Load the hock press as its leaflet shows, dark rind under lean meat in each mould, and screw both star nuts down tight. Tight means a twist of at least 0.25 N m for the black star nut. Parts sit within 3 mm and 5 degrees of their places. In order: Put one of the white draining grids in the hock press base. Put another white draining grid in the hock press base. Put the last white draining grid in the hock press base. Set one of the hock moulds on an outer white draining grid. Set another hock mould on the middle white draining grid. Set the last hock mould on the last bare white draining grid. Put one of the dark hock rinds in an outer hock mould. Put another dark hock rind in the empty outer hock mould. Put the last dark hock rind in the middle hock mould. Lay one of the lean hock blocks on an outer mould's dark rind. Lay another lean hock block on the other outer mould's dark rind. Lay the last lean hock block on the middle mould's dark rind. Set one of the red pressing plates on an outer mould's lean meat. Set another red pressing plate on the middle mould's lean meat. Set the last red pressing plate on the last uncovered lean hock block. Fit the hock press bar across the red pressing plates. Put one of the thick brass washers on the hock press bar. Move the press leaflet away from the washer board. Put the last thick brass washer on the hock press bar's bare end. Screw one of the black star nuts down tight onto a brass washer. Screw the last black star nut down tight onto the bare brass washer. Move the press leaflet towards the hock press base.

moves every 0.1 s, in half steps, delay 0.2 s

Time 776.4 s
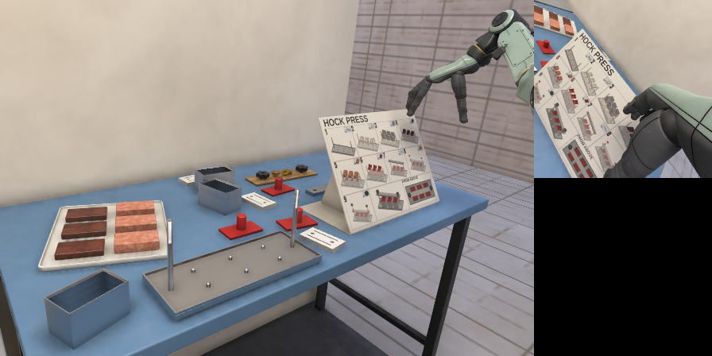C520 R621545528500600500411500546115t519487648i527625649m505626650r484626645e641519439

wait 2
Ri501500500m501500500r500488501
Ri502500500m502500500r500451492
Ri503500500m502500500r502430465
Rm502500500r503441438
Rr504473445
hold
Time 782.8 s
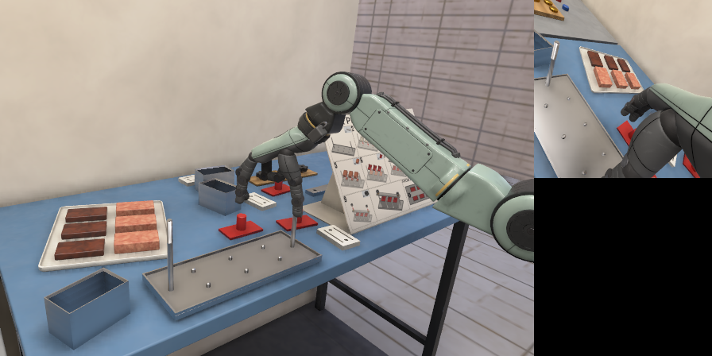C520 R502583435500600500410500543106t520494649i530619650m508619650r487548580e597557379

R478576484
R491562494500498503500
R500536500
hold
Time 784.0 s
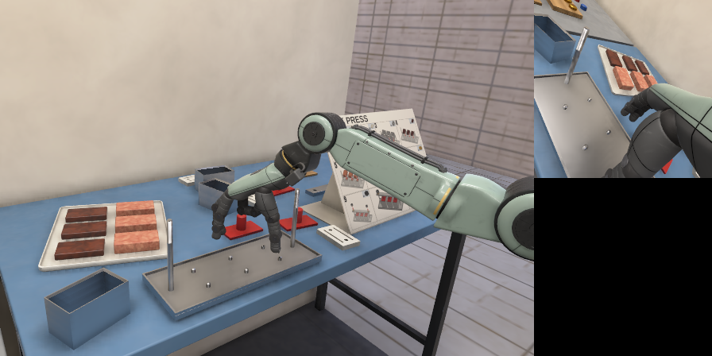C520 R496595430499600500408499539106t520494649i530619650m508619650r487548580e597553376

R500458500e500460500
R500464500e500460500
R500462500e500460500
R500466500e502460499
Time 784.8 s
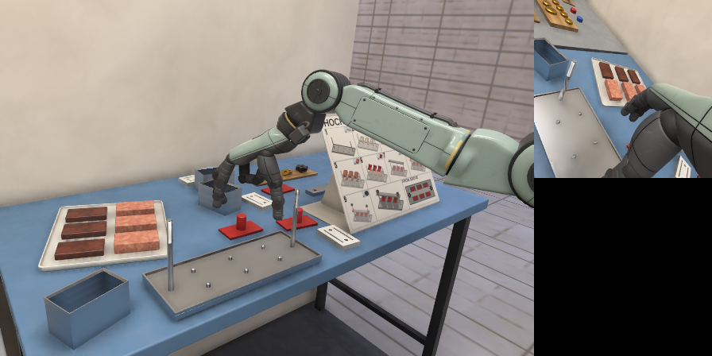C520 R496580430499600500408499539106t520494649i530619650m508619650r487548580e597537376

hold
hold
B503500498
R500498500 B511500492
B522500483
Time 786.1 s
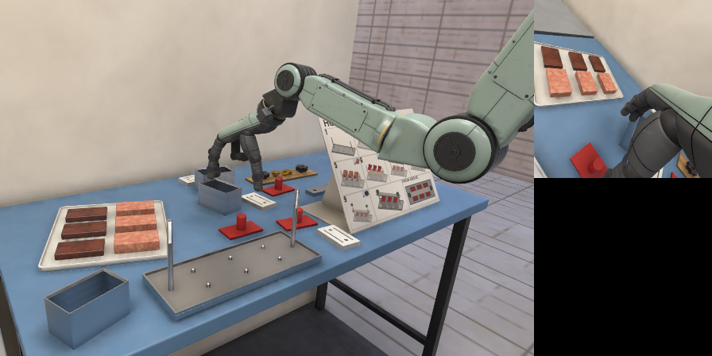C520 R485580477499600500417499555106t520494649i530619650m508619650r487548580e573537407

B541499469
B532499476
B521499483
R502496494 B509500493
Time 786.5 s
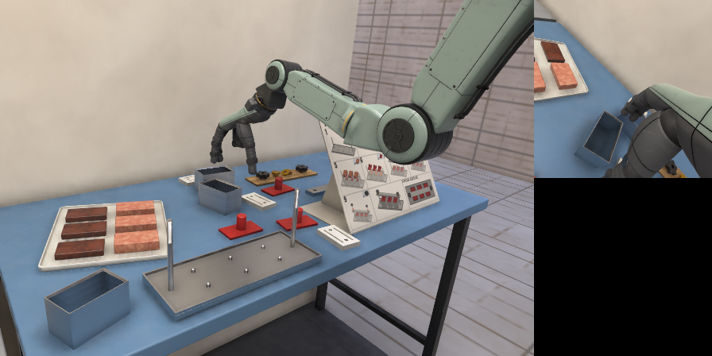C520 R483580504499600500423499564106t520494649i530619650m508619650r487548580e563537424

hold
hold
hold
hold
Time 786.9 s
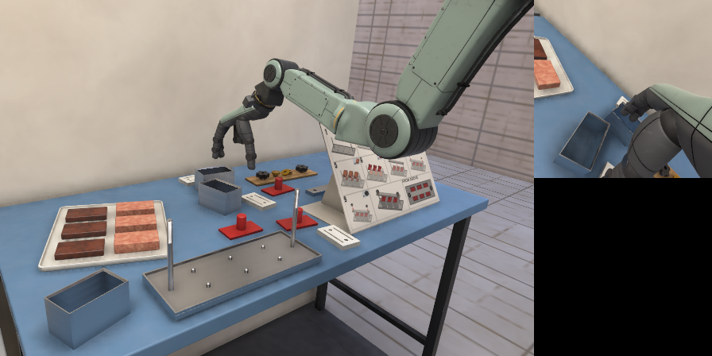C520 R483580509499600500425499566106t520494649i530619650m508619650r487548580e562537426

hold
hold
hold
R512510501501502498500t500499500
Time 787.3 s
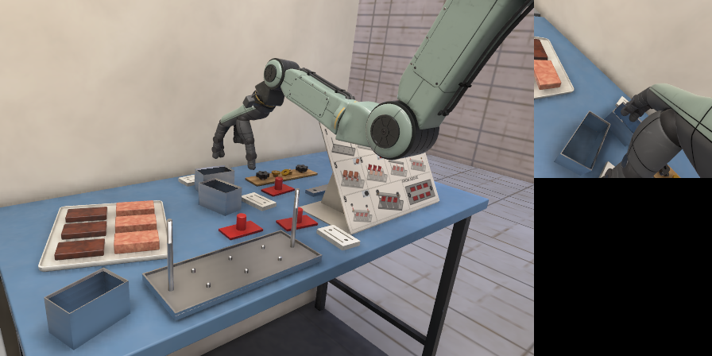C520 R483580509499600500425499566106t520494649i530619650m508619650r487548580e562537425

R523526506504504498500
R534540511505504496500t500499500
R542548513506506495500
R548554512507508493500
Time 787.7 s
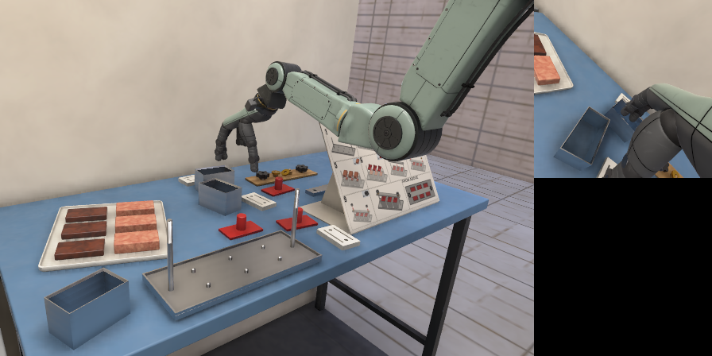C520 R487584510500600502426499567107t519493649i530619650m508619650r487548580e565538424

R548554512507508493500
R542548510506506495500
R531536508505504496500
R517518504
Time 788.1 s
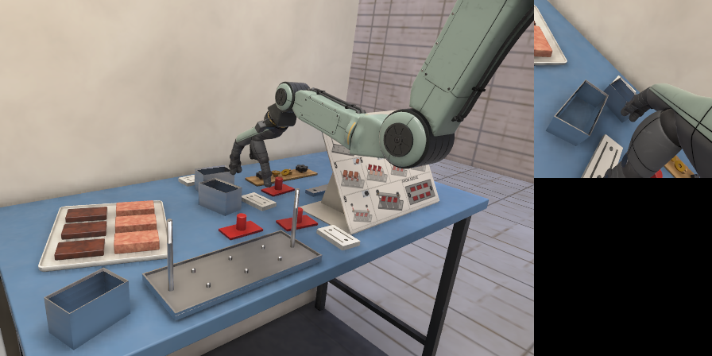C520 R497596513505600506430499571107t519493649i530619650m508619650r487548580e569540420

R504506501501502498500
hold
hold
R499516502
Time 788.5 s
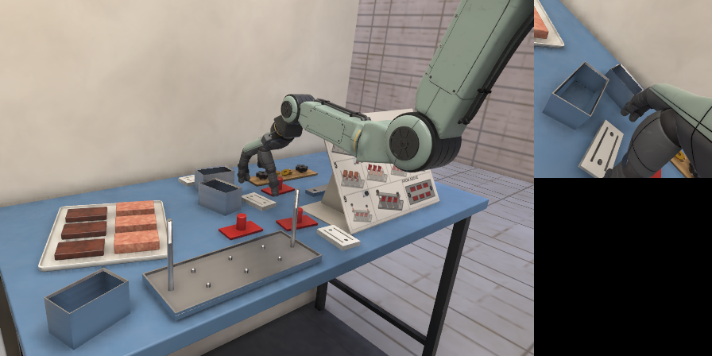C520 R501599514507599508431499572107t519493649i530619650m508619650r487548580e570541419

R499534502
R499540502501500498500
R498534499
R498526499
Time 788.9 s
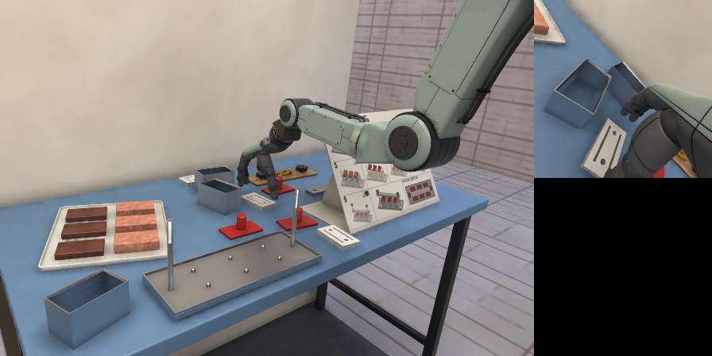C520 R500604514507599508431499572107t519493649i530619650m508619650r487548580e569540420

R500520500
hold
R500502500
hold
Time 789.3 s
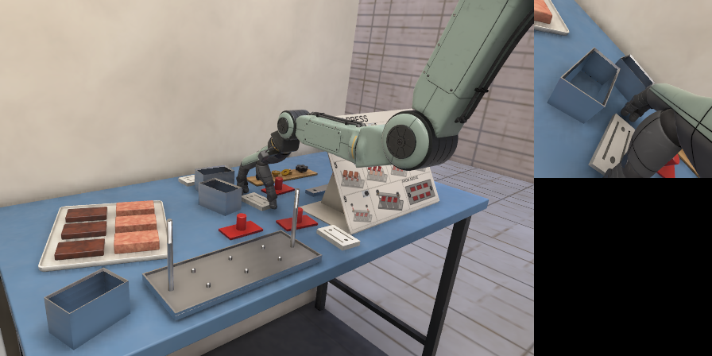C520 R500610514508599508431499572107t519493649i530619650m508619650r487548580e569540420

hold
Rt500502500m500499499
Rt500506500i500497499m500496499
Rm500495500
Rt500505500i500497499m500494500
Rt500505500i501495500m500494500
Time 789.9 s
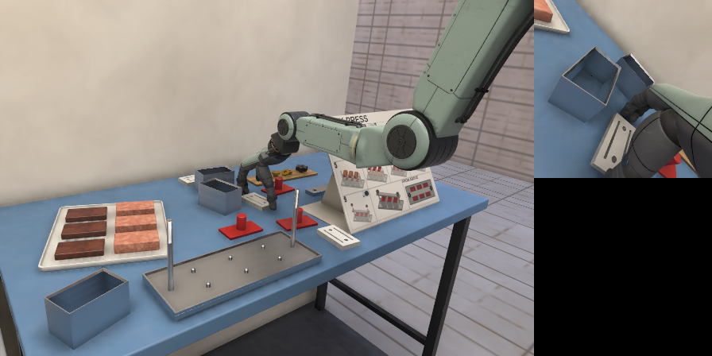C520 R500610514508599509431499572101t520497649i530617650m508617649r487548580e569540420

Rt500506500i501494500m500495500
Rt500502500i500493500m500499500
Ri500499500
Rt500508501i500497501m500497500r500500498
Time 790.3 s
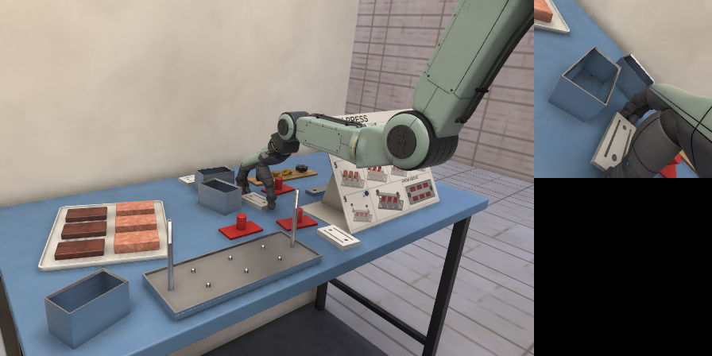C520 R500610514508599509431499572091t520501648i531611650m508611649r487548580e569540420

Rt500515501i499495501m500494500r500500496
Rt500518501i499492501m500492500
Rr500500496
Ri500491501m500491500r500500497
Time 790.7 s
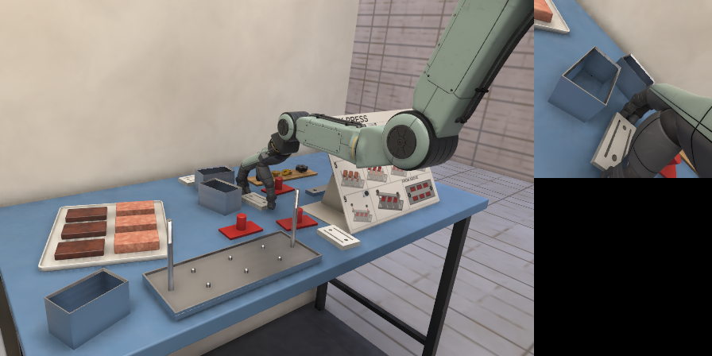C520 R500610514507599509431499572090t520502649i531611650m508611650r487548577e569540420

R500498500r500500497
R500492500r500500497
R500476500
R501458498t501517500r500501497
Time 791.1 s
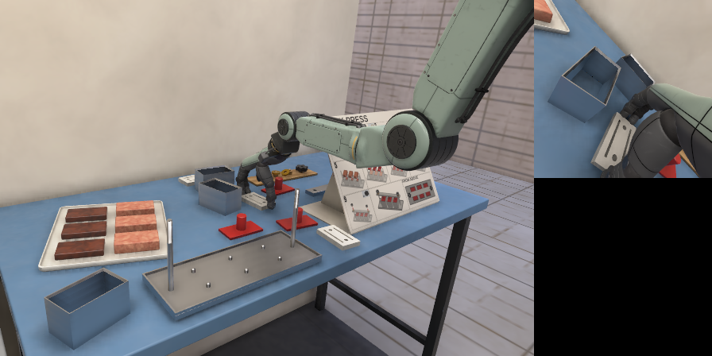C520 R500609514508599509431499572089t519502649i531611650m508611650r487548573e569540420

R501440491
R498426482r500501497
R494424457500502500500
R492434431r500501498
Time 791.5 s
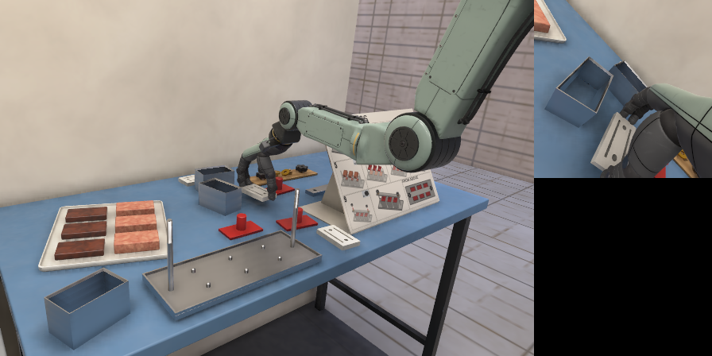C520 R500599512507599509431499572089t520502649i531611650m508611650r487549570e570541418

R491460408498502499500
R491486395498502499500r499502499
R491504391498504499500
R490514390
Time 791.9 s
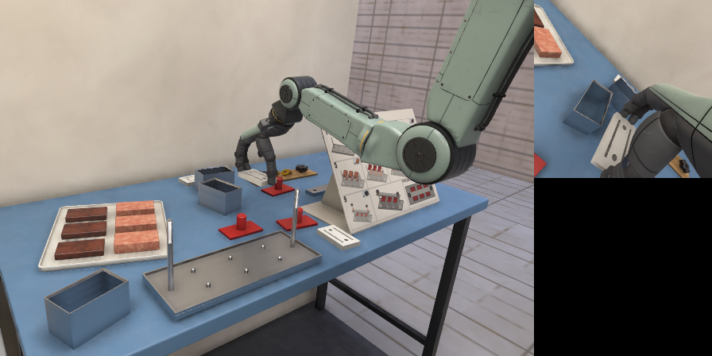C520 R499587496507599509432498573089t520502649i531611650m508611650r487550568e576544406

R489518391498502499500
R490518393500502500500
R491516391499502502500
R491516391497504500500
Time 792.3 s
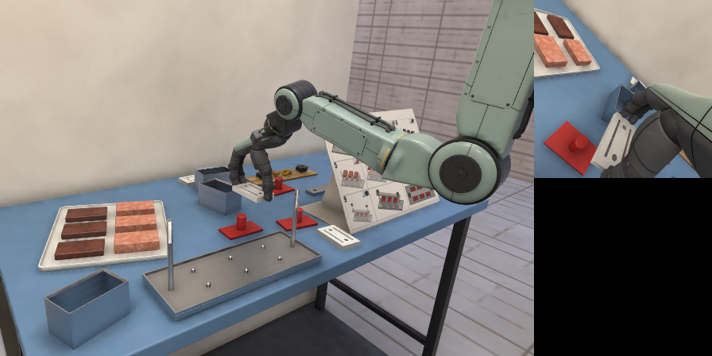C520 R496590472508599509434498575089t520502649i531611650m508611650r486552567e585545395

R490516393
R489516394497502500500
R489518397497502500500
R492520404498502499500
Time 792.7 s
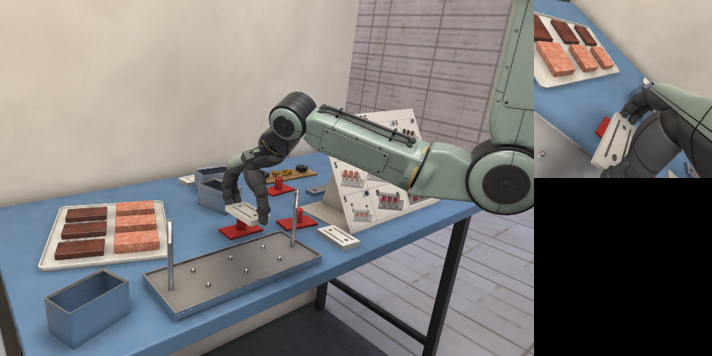C520 R494593448508599509436498577089t520502649i531611650m508611650r486552567e594545392

R493522419498502499500
R493526437
R495530462
R497528483497500500500t502517501
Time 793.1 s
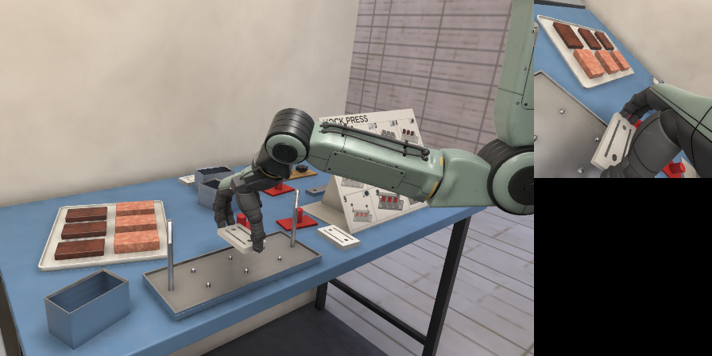C520 R493597429508599509438497578089t520502649i531611650m508611650r486552567e596545393

R499518494
hold
hold
hold
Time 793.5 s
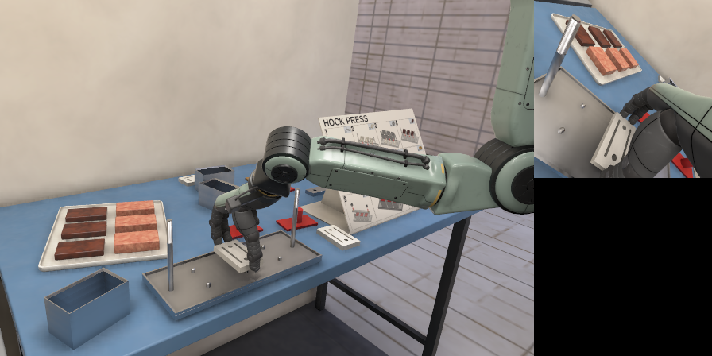C520 R492602425508599508438498578089t521502649i531611650m508610650r486552567e596545393

R501502498498500499500
R503506500500500497500
R503510500
R501510498
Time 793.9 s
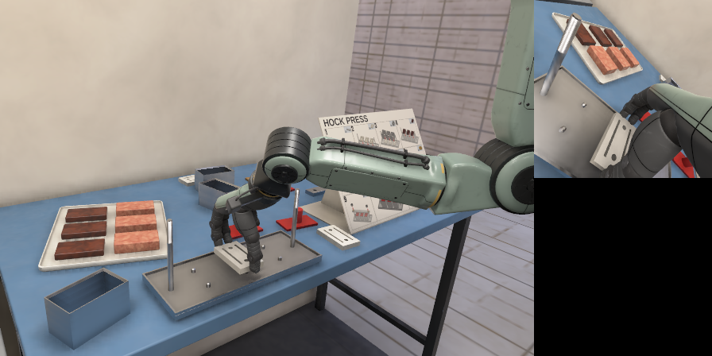C520 R493603425509599508438499578089t521502649i531611650m508610650r486552567e596545393

R500510500
R500510500
R500510500
R500506500t500517500i499492500
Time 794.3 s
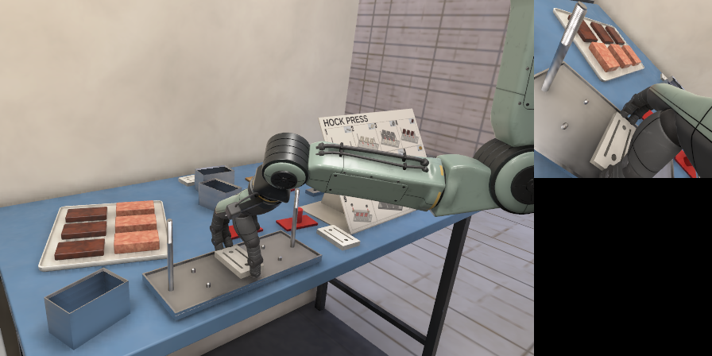C520 R493605425509599508438499578089t521502649i531611650m508610650r486552567e596545393

R500502500
hold
hold
Rt499512501i499494501m500494500
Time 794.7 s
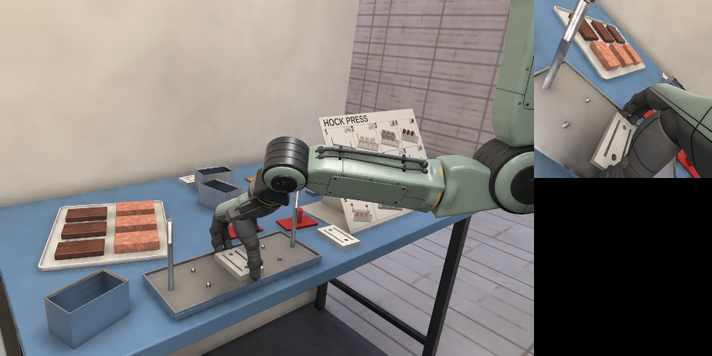C520 R493606425509599508438499578090t520502649i531611650m508611650r486552567e596545393

Rt500504500i500498500m500498500
Rt500499500i500501500m500501500
hold
Ri500501500m500501500
Rt500499500i500501500m500501500
Rt500497500i500503500m500503500
Rt500496500i500504500m500504500
Rt500495500i500503500m500503500
Rt500494500i500501500m500501500
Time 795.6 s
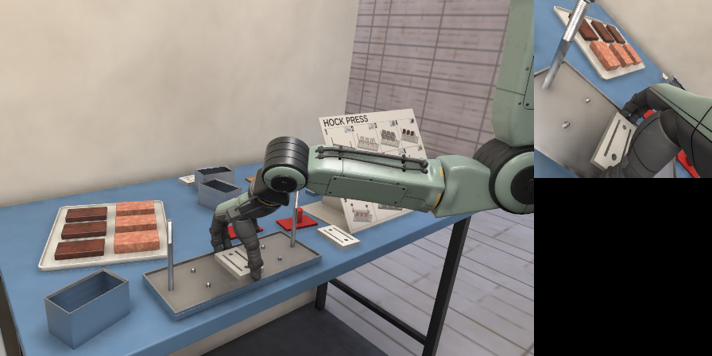C520 R493606425509599508438499578095t521500649i531615650m508615650r486552567e596545393

R500498500
R500484500t500493499i500502500
R501468506500498500500t500493498
R500458527500494500500t500496499r500499502
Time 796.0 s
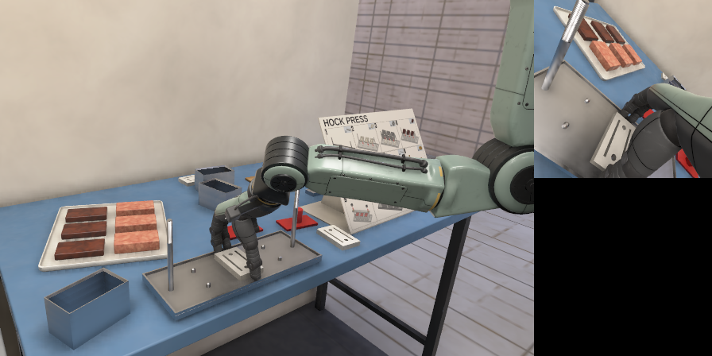C520 R493605425509599508438499578099t521498650i531616650m508616650r486552567e596545393

R499456553500490500500t499501500i500499500r500498506
R497456574500486500500t499503500r501497508
R497456588500482500500r501498508
R497458594502480501500r500499506
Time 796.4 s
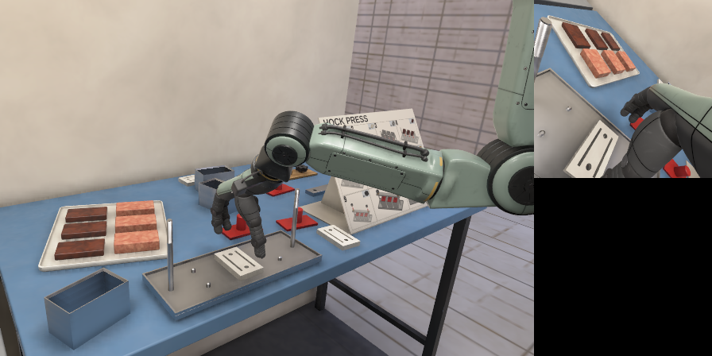C520 R492595435508599508432500573101t520495649i531616650m508616650r486549573e595545392

R499458595502480501500r500500504
R502460594503482500500
R504460596503480500500
R506460595500480500500
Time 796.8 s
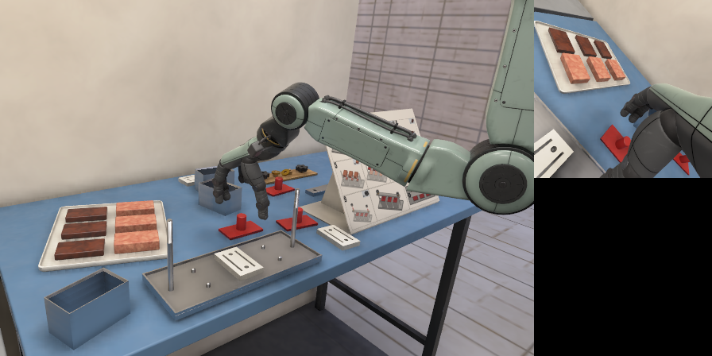C520 R492586456506599509421499562100t520497648i531616650m508616650r487548579e588545393

R509458595500480500500
R514458595503480500500
R517458593503480500500
R521458591500480500500
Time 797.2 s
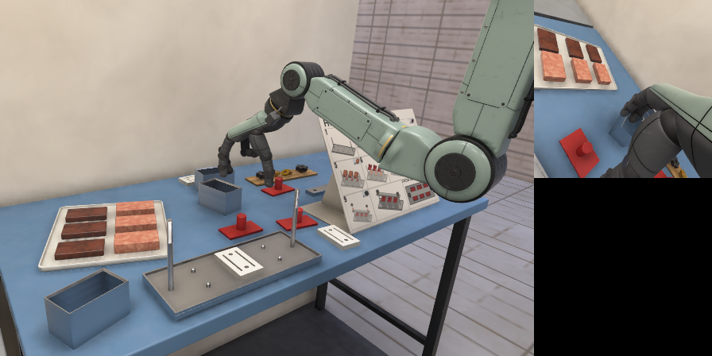C520 R494577478505599510412499548100t520497648i531616650m508616650r487548579e578545403

R524458591500480500500
R530458590500480500500
R535458589500480500500
R540456585500480500500
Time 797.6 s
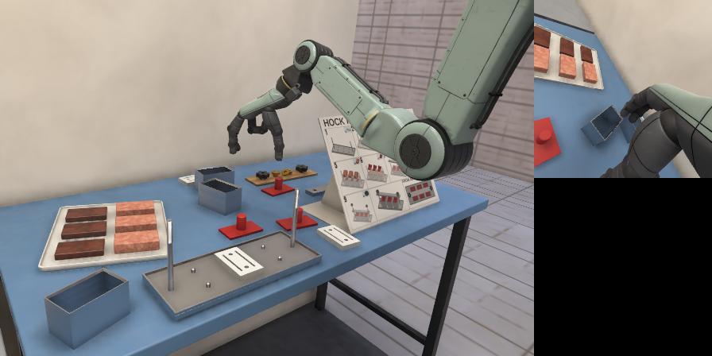C520 R500567498503599511406499533100t520497648i531616650m508616650r487548579e571541419

R544456583500480500500
R548456581501480498500
R553458577501480498500
R557458575500480500500
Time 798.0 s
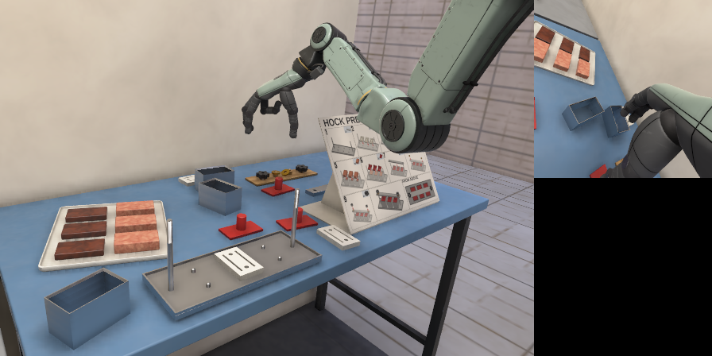C520 R509558517501599511402499518100t520497648i531616650m508616650r487548579e570534437

R560458574500480500500
R564458572500480500500
R566458569500480500500
R569458566500480500500
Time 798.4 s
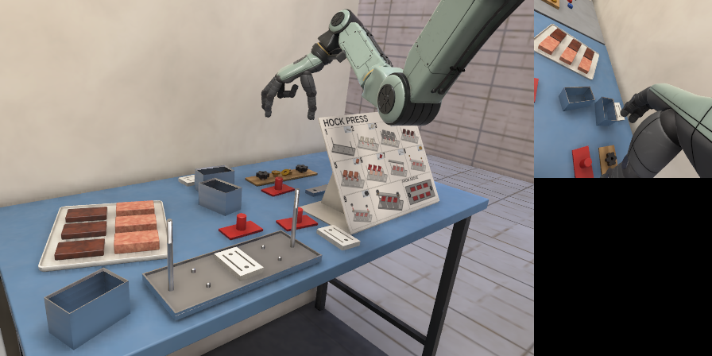C520 R523549533498599511400498501100t520497648i531616650m508616650r487548579e573524454

R570460564498480499500
R571460562500482497500
R574460562501482498500
R573460559500480500500
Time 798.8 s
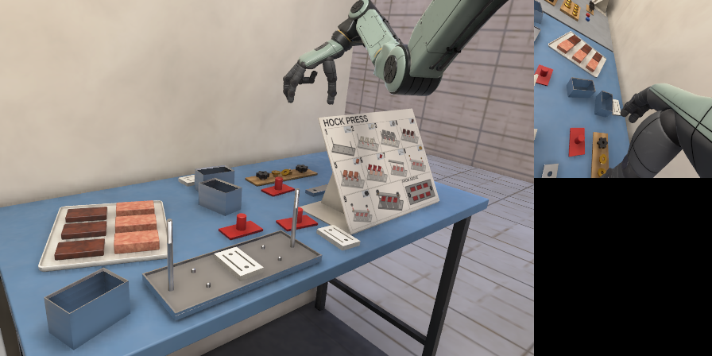C520 R538540548497599510401499486100t520497648i531616650m508616650r487548579e579510470

R571462555500482500500
R560468547501486498500
R545476534501490498500
R523486516501494498500
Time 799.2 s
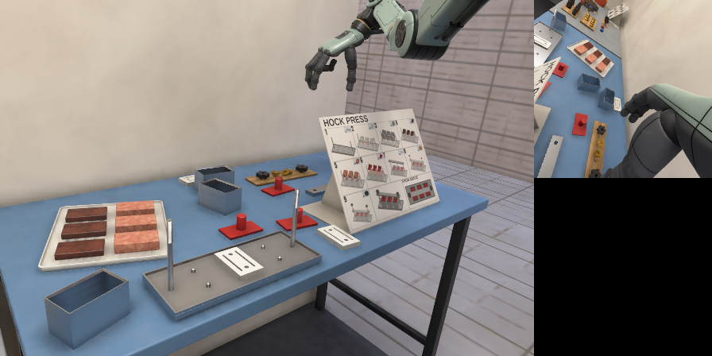C520 R554532560495599510404498472100t520497648i531616650m508616650r487548579e586492484

R507494505
hold
hold
hold
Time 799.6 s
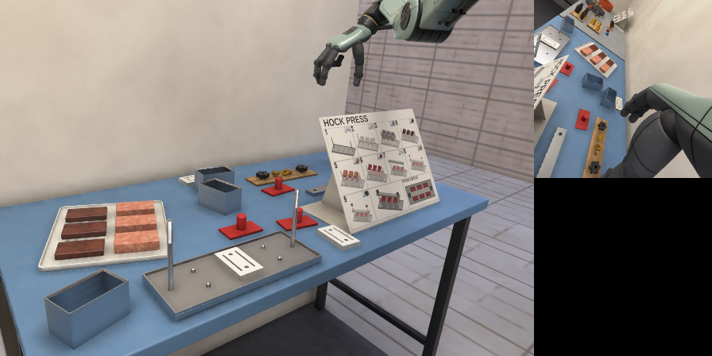C520 R557530562495599510405499469100t520497648i531616650m508616650r487548579e587487486

hold
B502500503
B507500511
B515500523
